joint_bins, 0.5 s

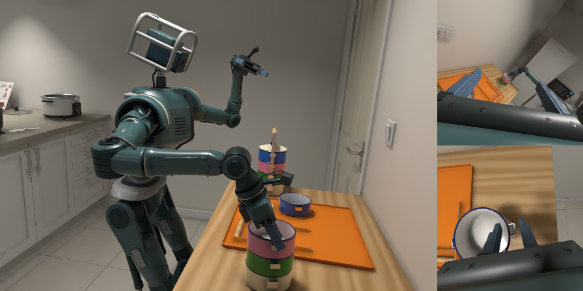R joints 54 80 -49 85 -92 64 -9, 518 -514 156, 50 10 -86, 19 -98 0, 34. L joints 62 51 6 118 -69 79 26, 362 206 532, 45 -89 -13, -81 -46 37, 110. Torso joints 429. Base. Camera 508 -1226 544, -19 95 -24, 98 20 5

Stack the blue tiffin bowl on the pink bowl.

152 112 136 156 106 164 171 87 128 128 128 128 128 128 128 255 128 128 128 128
